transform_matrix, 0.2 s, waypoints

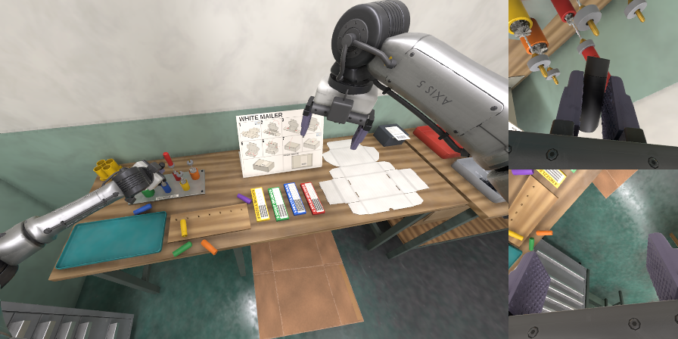R 582 19 491, 0 0 -100, 0 -100 0, 94. L 488 572 189, 67 41 -62, 6 81 59, 21. Camera 230 33 741, 59 27 -76, 42 -91 0
right matrix: 1.000 0.000 0.000 0.582 0.000 -1.000 0.002 0.019 0.000 -0.002 -1.000 0.491; gripper: 0.094
left matrix: -0.741 0.061 0.668 0.488 0.432 0.805 0.406 0.572 -0.513 0.590 -0.623 0.189; gripper: 0.021

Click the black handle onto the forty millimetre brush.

right matrix: 1.000 0.000 0.000 0.582 0.000 -1.000 0.001 0.019 0.000 -0.001 -1.000 0.491
left matrix: -0.672 -0.197 0.714 0.499 0.174 0.895 0.411 0.611 -0.720 0.400 -0.567 0.194; gripper: 0.011
